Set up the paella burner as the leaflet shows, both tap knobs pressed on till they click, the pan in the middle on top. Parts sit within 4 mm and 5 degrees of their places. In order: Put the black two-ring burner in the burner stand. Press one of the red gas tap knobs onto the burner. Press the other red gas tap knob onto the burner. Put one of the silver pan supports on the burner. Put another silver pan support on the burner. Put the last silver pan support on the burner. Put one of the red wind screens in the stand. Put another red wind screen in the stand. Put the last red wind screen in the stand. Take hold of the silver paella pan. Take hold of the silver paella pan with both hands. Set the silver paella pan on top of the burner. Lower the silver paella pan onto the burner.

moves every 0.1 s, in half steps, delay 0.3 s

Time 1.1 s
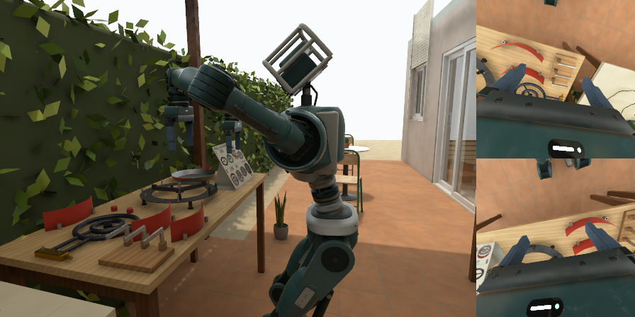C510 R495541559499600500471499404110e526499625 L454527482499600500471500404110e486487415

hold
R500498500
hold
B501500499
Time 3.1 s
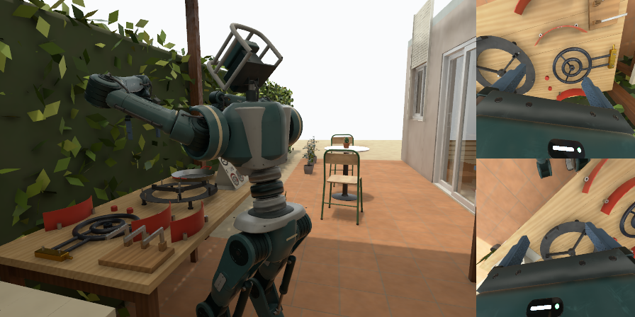C510 R477540595499600500427499432110e538497637 L403526551500600500426500432110e396484476

hold
hold
hold
hold
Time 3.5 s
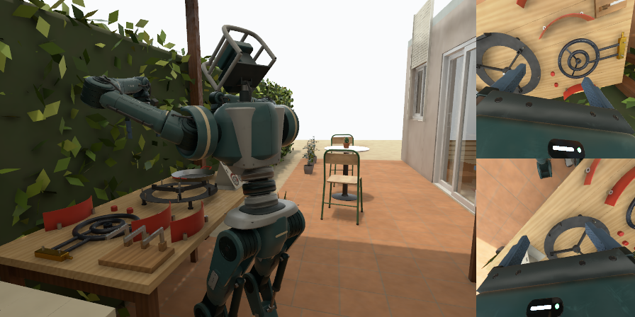C510 R477540598499600500424499435110e539497637 L401526556500600500424500435110e391484482

hold
hold
R511508520500520500500 L483526490500494500500
R523516544500544500486 L462558479500488500483
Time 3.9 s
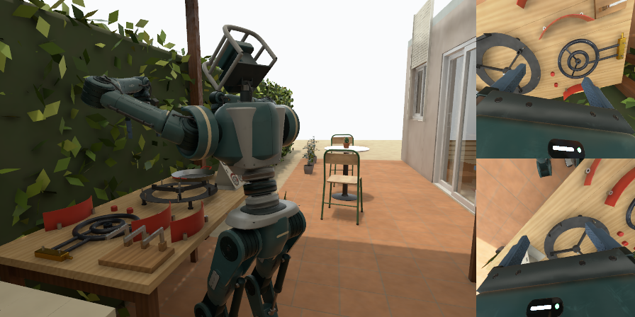C510 R477540598499600500424499435110e539497637 L401526556500600501424500435110e391484482

R534524564500564500500 L442586467500482500500
R539528575500576500473 L433598461500478500470
R543532582500584500500 L430604458500478500500e493548454
R544532584502586500476 L428606458500478500471
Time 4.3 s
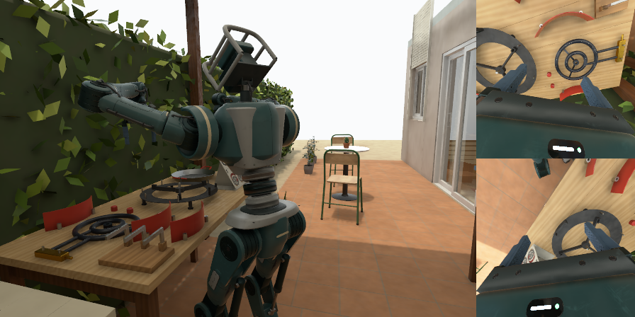C510 R481543606499600500409499458098e547499639 L394536552500600501429500430098e389490477

R546530583501584498500 L428606460500476500500
R543530582500584498478e562518491 L428606458500476500475
R543532582500584500500e557514488 L428604458498476500500
R543530582502584500484 L428606458499476502500
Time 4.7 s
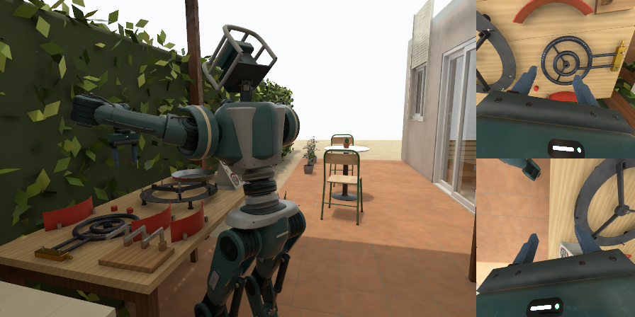C510 R490549623500600500402500518065e563504638 L379558543500600501442501419062e388501468

R543530582502584500500 L430604460500478502500e498540490
R543532582502584500500 L430602460500478502500e496540499
R543532582500584500500 L438588466500480500500
R543530580500582500500 L452568475500484500500
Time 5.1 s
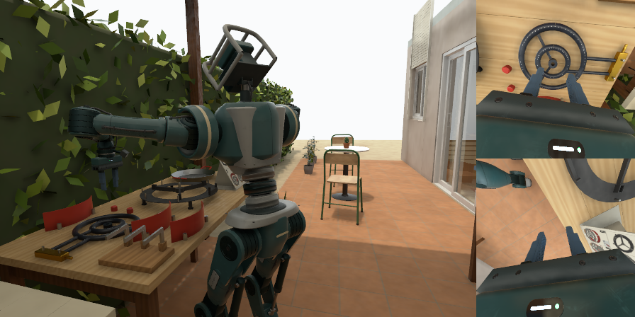C510 R500556640500600500431500572040e573508636 L364581534500600500457500410046e387509465

R538526571500570500500 L472538486
R530520552502554500500 L491514496
R516510529502530500500
R504504509 L500500500500500502500
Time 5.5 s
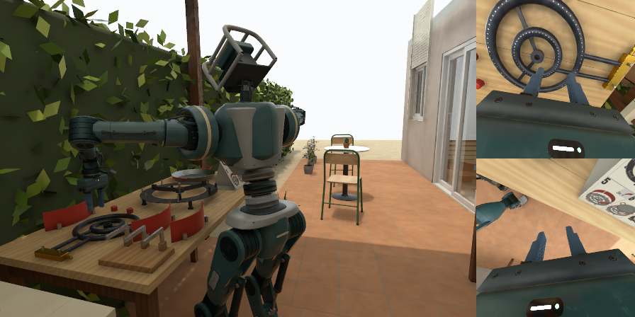C510 R509562657500600499481501598040e579512634 L354596529501600499467500406046e386514466

hold
hold
R500498500500500500500
hold
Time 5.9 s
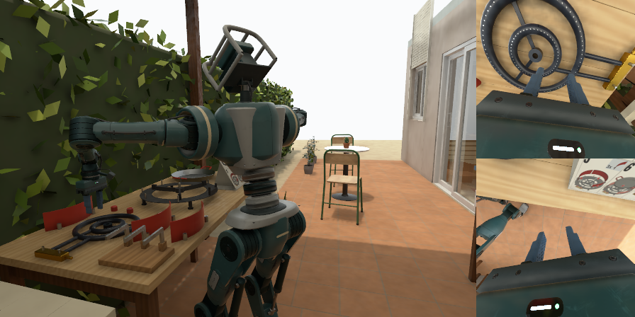C510 R511564660500600500495500600040e580512634 L353596529500600500467500406046e386514466

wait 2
L502518500
L501542498
L500564494
L499572494502500500500
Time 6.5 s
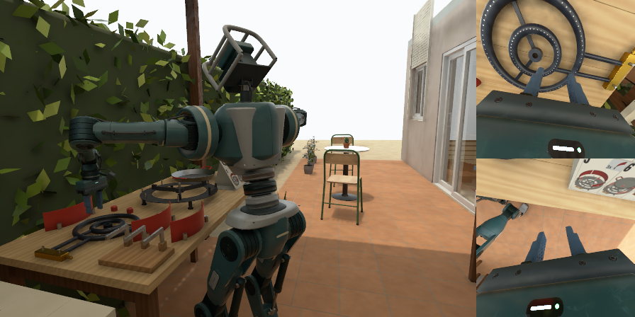C510 R511564660500600500495500600040e580512634 L353597529500600500467500406046e386514466

Re502500500 L501572496e495532514
L500562498
L500550500
L500536500
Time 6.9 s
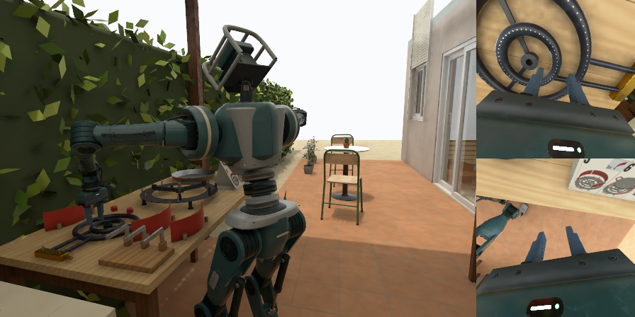C510 R511564660500600500495500600040e580512634 L354611528500600500467500406046e385519470

L500520500
hold
hold
hold
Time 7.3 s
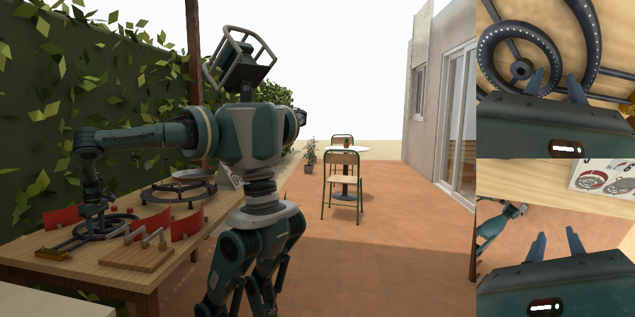C510 R511564660500600500495500600040e580512634 L354620527500600501467501406046e385523472

L500500500500500500460
L500500500500500500460
L500500500500500500460
L500500500500500500466
hold
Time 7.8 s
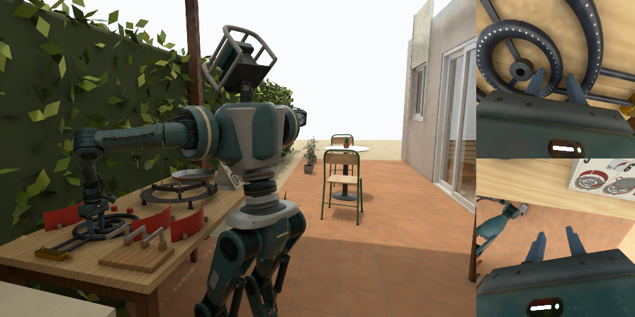C510 R511564660500600500495500600040e580512634 L354619528500600501467501406034e385523473

hold
hold
hold
L500478498
L500454500500496500500
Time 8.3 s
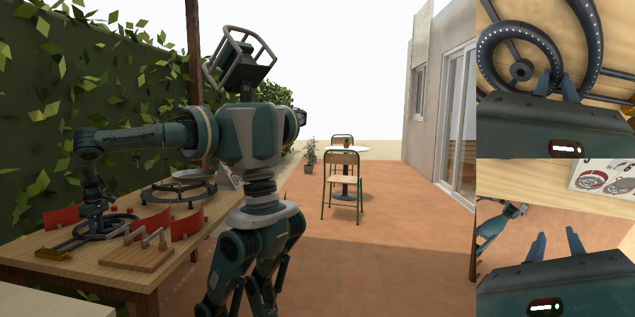C510 R511564660500600500495500600040e580512634 L354619528500600501466501406025e385523473

L501412506500490502500
L509382512502484501500
L518372514504472501500
L524392515502464501500
L528418520502456501500e505474488
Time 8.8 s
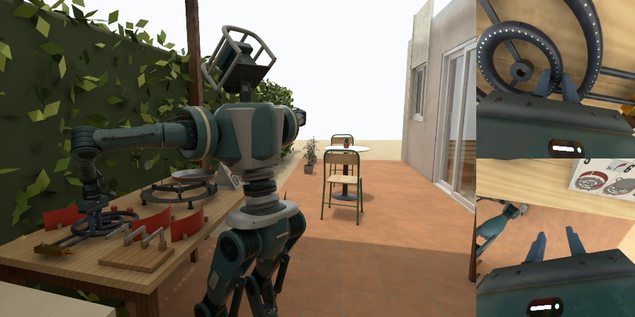C510 R510564660500600500495500600040e580512634 L354609527500600499471499404024e386519467

R502502500 L533440523502452500500
L533452527502450500500
L533462527502450500500
L533470531502450501500
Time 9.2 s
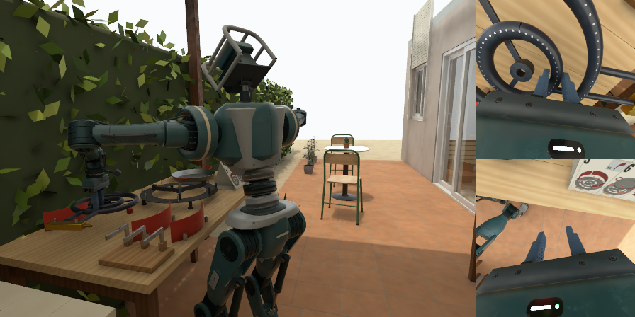C510 R511564660500600500495500600040e580512634 L359591530499600500500500400024e387514463

L535478532502448501500
L533482535502448500500
L530486536502448500500
L528490538500450500500
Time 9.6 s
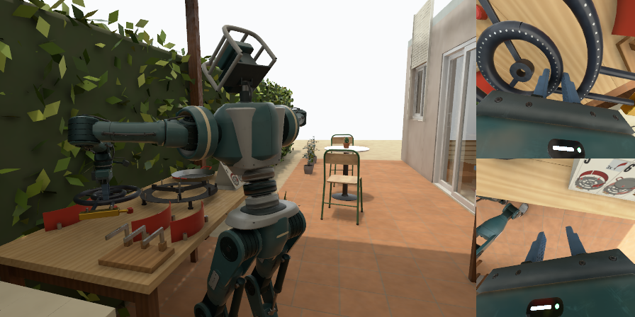C510 R511564660500600500495500600040e580512634 L366586536499600500537500407024e387513466

L529492540500450502500
L525492543502448501500e493492537
L523492544502448501500e494490541
L519492545502448500500e495488545
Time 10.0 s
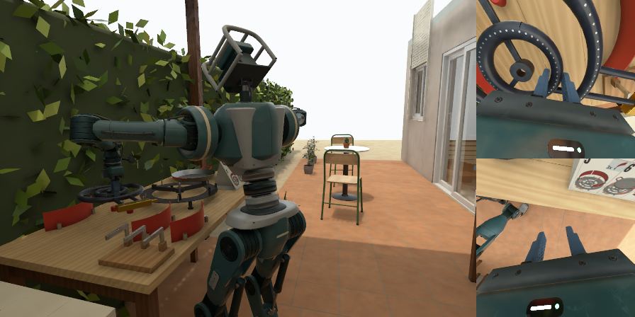C510 R511564660500600500495500600040e580512634 L372586543500600499570500428024e385512473

L519494545500448500500
L514494548500448502500
L514496548500450502500
L510496549502448501500
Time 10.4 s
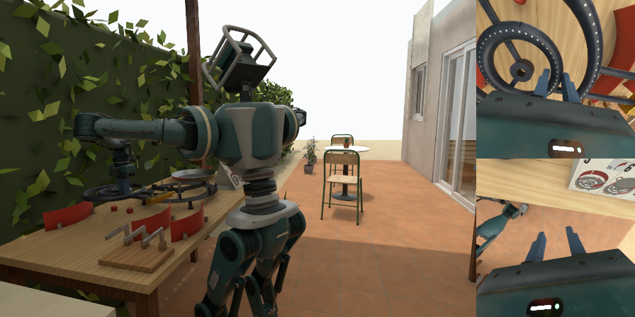C510 R511564660500600500495500600040e580512634 L377586553500600499592500461024e384510482

L508498548502450501500
L504502540502458501500
L503504530500468502500
L500498516500484502500
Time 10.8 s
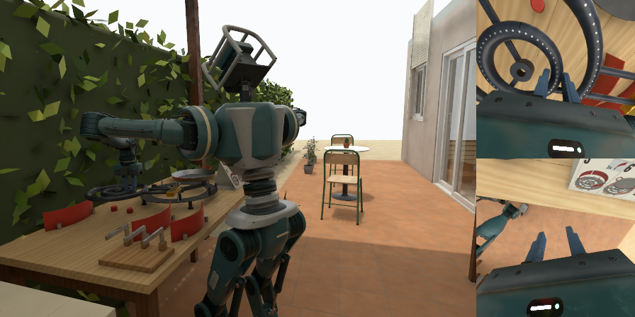C510 R511564660500600500495500600040e580512634 L379588563500600499600500500024e383510492

L501492504500496502500
hold
hold
hold
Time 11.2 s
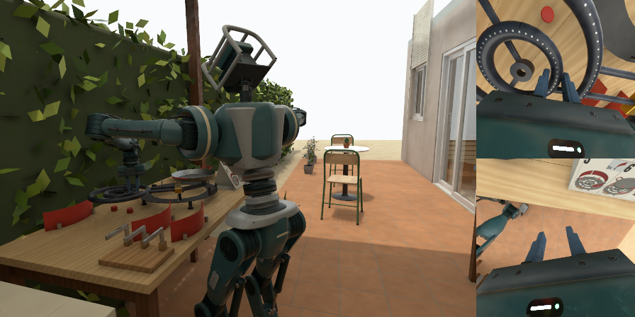C510 R511564660500600500495500600040e580512634 L379590568500600500598500519024e383511496

hold
hold
L502488500
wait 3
B500499497
B501498487
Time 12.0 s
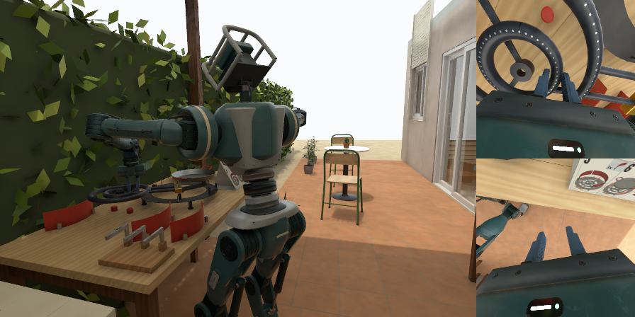C510 R511564660500600500495500600040e580512634 L380590568500600500598500519024e383511496

B502496472
B503493457
B504491445
B505490436
B505489428
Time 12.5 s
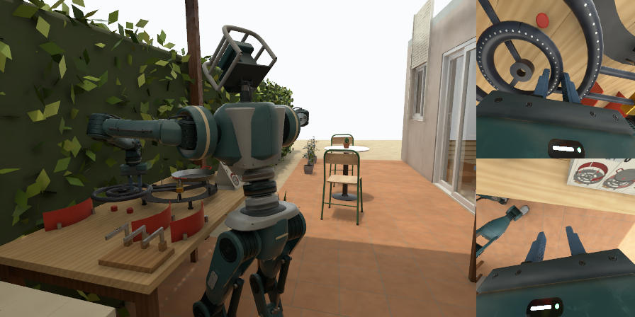C510 R519564661500600500500500600040e589512630 L383590576500600500599500514024e383511507

B505488425
B505488425
B505488429
B505489435
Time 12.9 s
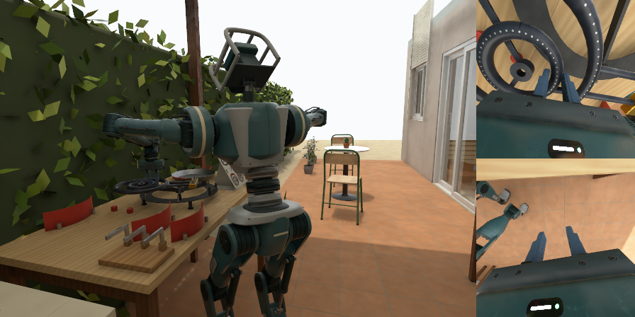C510 R549564662500600500519500598040e613512616 L399590604500600500600500495024e386511538

B504491445
B503493456
B502496470
B501498485
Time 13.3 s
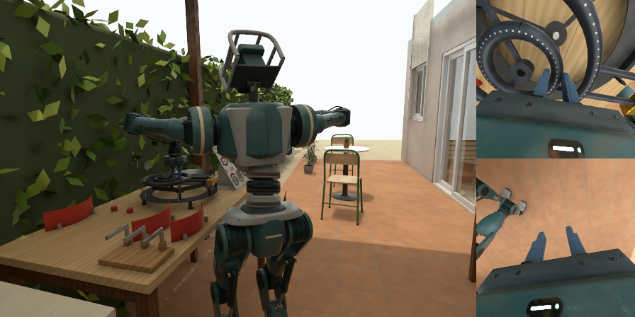C510 R580564656500600500539500592040e632512600 L422590630500600500597500474024e395511566

hold
hold
hold
hold
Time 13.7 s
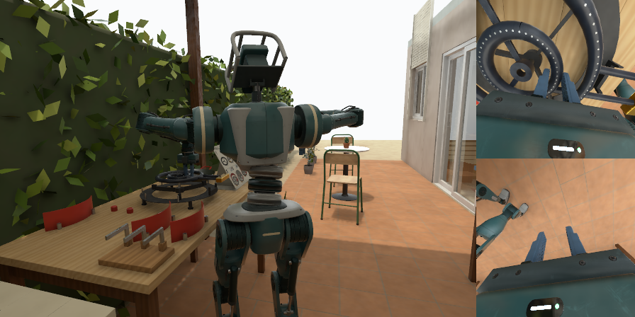C510 R591564652500600500546500589040e637512594 L432590638500600500594500467024e399511574

L498498490
L496504483500502502500
L496502484
hold
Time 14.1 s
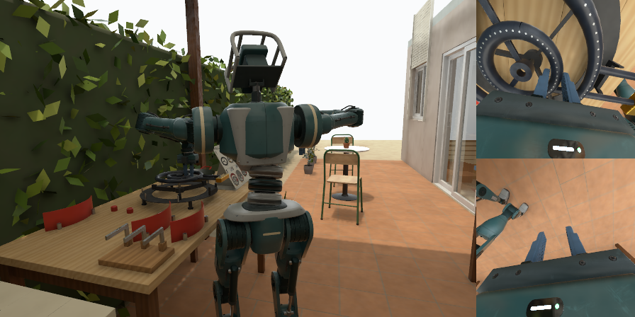C510 R591564652500600500546500589040e637512594 L431590638500600500595500467024e398511573

hold
L500490500
hold
hold
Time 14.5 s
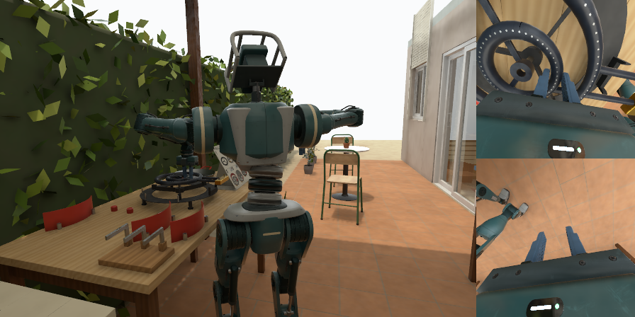C510 R591564652500600500546500589040e637512594 L430592635500600500594500467024e397512572

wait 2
L502494500502502500500
L500498502
L500502502502502501500
L500500500502502501500
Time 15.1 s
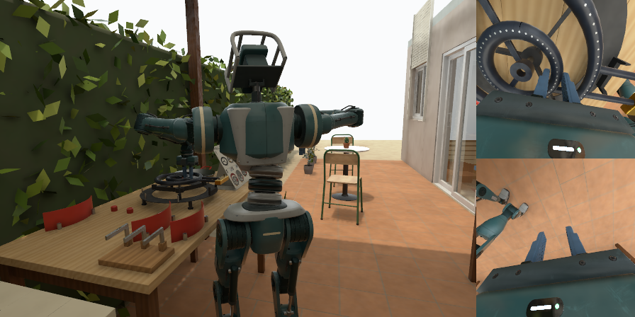C510 R591564652500600500546500589040e637512594 L430592635500600500594500466024e397512572

L501502498
L500502498
L500502500
L502500500
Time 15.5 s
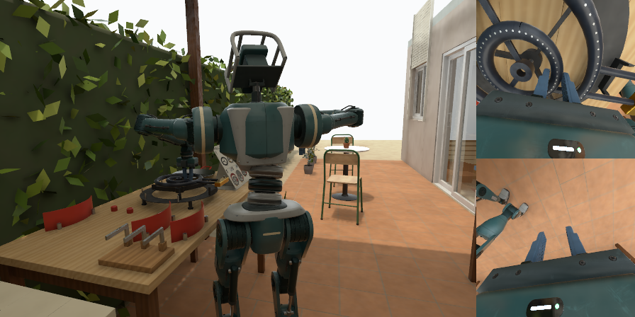C510 R591564652500600500546500589040e637512594 L430595636500600501594500465024e397513572

L502500500
L502500500
L500500500
L500502500
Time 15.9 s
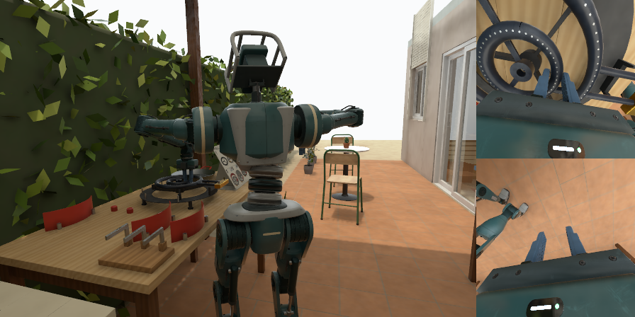C510 R591564652500600500546500589040e637512594 L430597636500600501594500465024e397515573

L500502498
L501502498
L500500500
L500500500
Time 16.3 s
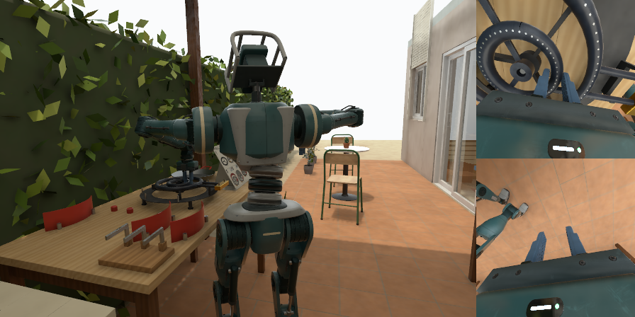C510 R591564652500600500546500589040e637512594 L430600636500600501594500465024e398516573

L500500500
L502502500
L502502500
L502500500
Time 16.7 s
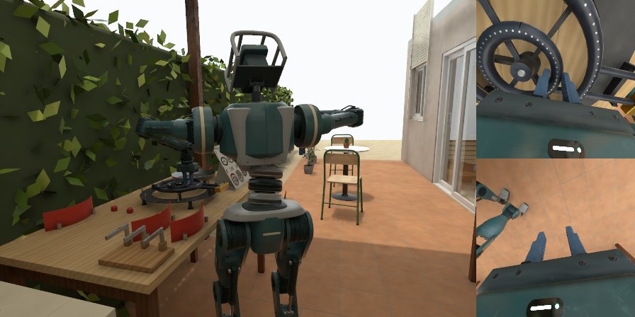C510 R591564652500600500546500589040e637512594 L430602636500600501594500465024e398517574

L500500500
L500490500
hold
hold
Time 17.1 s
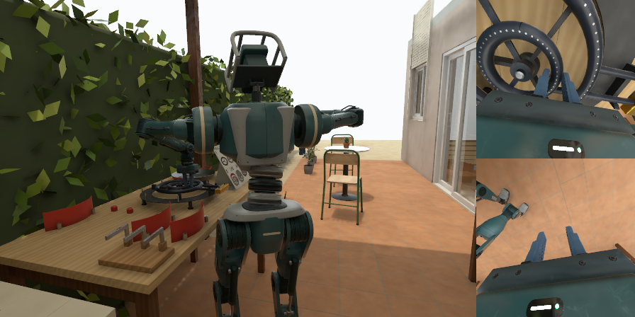C510 R591564652500600500546500589040e637512594 L430603636500600501594500465024e398517574

hold
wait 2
L500500500500500500518
hold
L501500496
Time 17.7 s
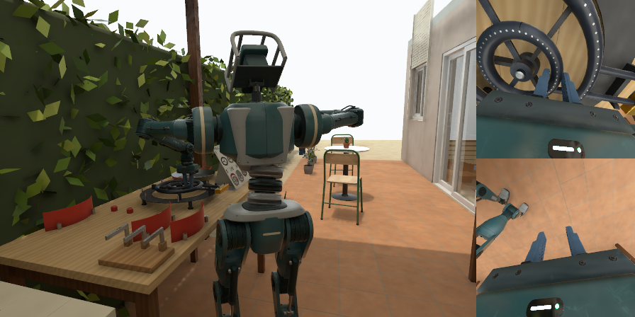C510 R591564652500600500546500589040e637512594 L430603636500600501594500465024e398517574

hold
hold
L500502498
hold
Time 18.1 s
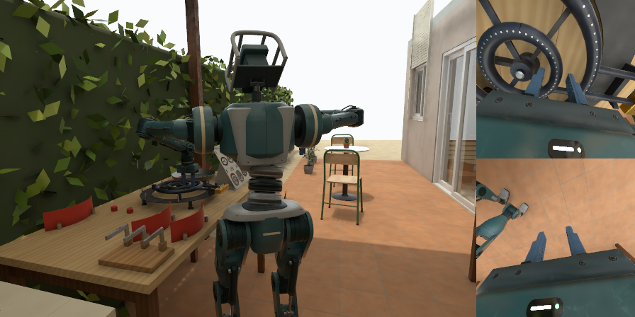C510 R591564652500600500546500589040e637512594 L430603636500600501594500465042e398517574

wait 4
L498502500
hold
hold
hold
L500480502
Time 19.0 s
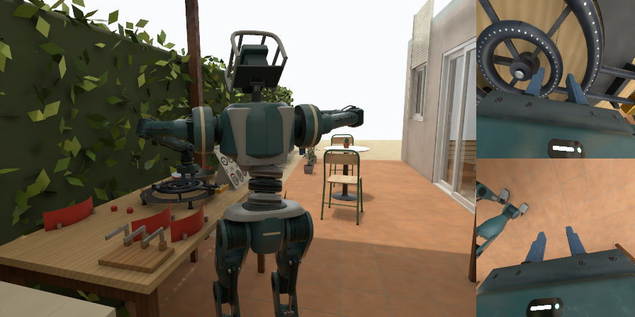C510 R591564652500600500546500589040e637512594 L430603636500600501594500465042e398518574

L498458499
L477438489500508500500
L449434478500516500503
L417450465500526498500
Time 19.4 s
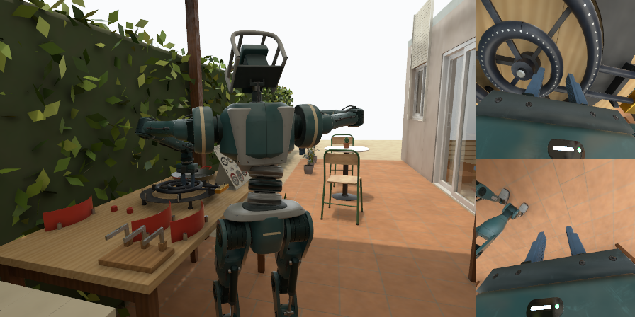C510 R591564652500600500546500589040e637512594 L430599636500600501594500465042e398516573

L392476455498534499500
L380496450498538500500
L378506448500540500506e473504424
L380512448500540500500
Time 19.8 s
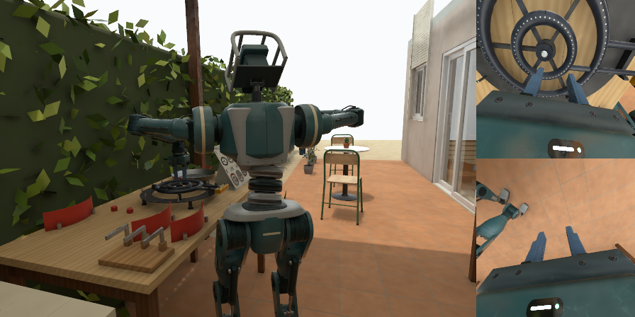C510 R591564652500600500546500589040e637512594 L414589629501600501586500449045e390513560

L380514450500540500503
L380518450498538500500
L380520450498538500500
L380520450500538500500
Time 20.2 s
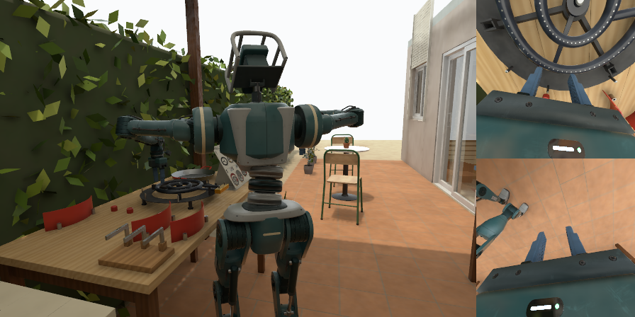C510 R591564652500600500546500589040e637512594 L388591618501600501568500427054e386515545

L380522450500540500500
L383528451500540502500
L387532454500538502500e501508512
L408536461500530502500
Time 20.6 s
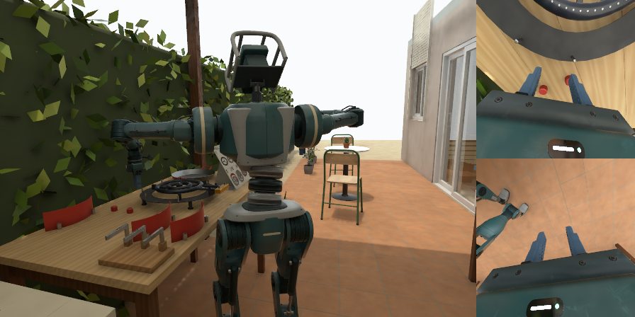C510 R591564652500600500546500589040e637512594 L363595607501600500546499411054e384518539

L432536474500522502500
L464526486500512502500
hold
L500500500500502500500
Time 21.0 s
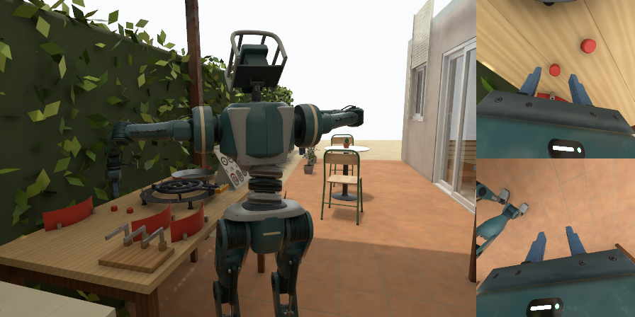C510 R591564652500600500546500589040e637512594 L343603599500600500525500403054e385521543

hold
L500500500
hold
hold
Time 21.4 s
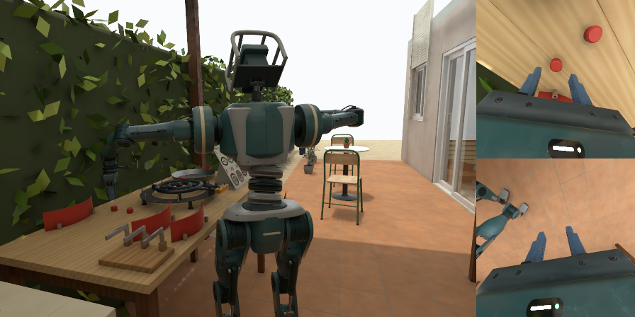C510 R591564652500600500546500589040e637512594 L341604599500600500523500403054e385522544

L500518498500500500497
L498540499
L498556499500500502500
L500558500
L500548498
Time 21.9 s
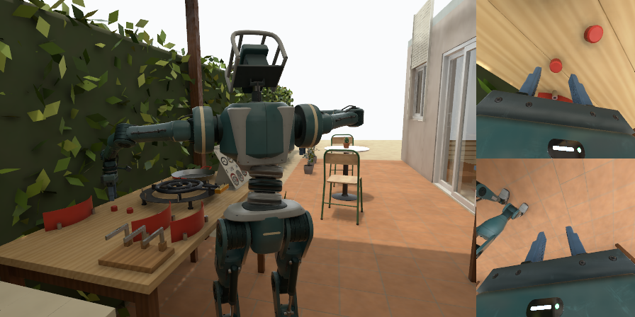C510 R591564652500600500546500589040e637512594 L341608598500600500523500403051e386524545

L500536500
L498520500
hold
hold
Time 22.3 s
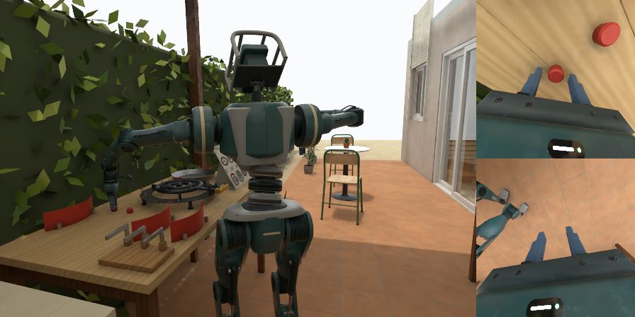C510 R591564652500600500546500589040e637512594 L341618598500600500523500403051e387529549

hold
L500500500498500500460
L500500500498500500460
L500500500500500500460
L500500500500500500461
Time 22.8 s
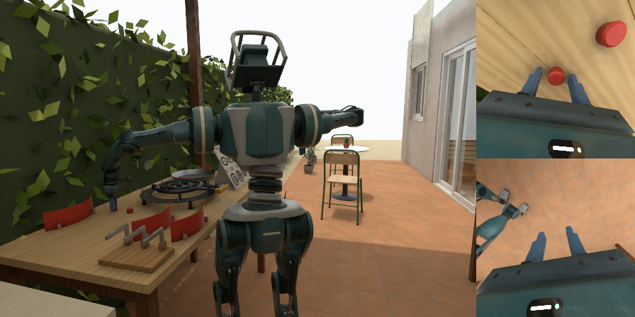C510 R591564652500600500546500589040e637512594 L341619598499600500523500403048e388530550

hold
hold
L500500500
hold
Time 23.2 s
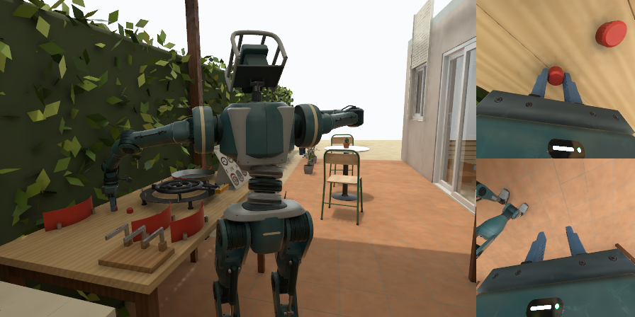C510 R591564652500600500546500589040e637512594 L341619598499600499523499403029e388530550

hold
L506466500500498500500
L515434500500492500500
L542414502500480500500
L573414504500468498500
L601424510500456498500
